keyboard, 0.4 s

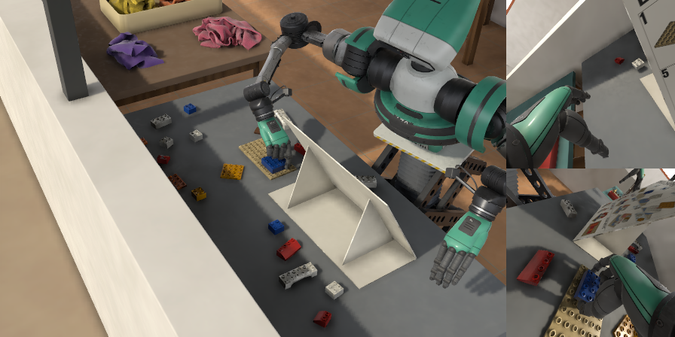R 86 1165 1487, 1 100 0, 53 -1 -84, 41, tips 16 10 124, 15 88 125, 6 45 63, -10 43 56, -22 42 51. L 454 1042 943, 0 100 -1, 72 0 70, 96, tips 15 12 123, 21 -106 124, 4 -106 125, -13 -107 122, -28 -104 102. Base. Camera 1189, 0 63 78, 100 0 0

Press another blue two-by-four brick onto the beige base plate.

R> r4 z7 thumb -1 -3 0 index 0 0 1 middle 0 -1 10 ring 1 -2 6 little 0 -2 5
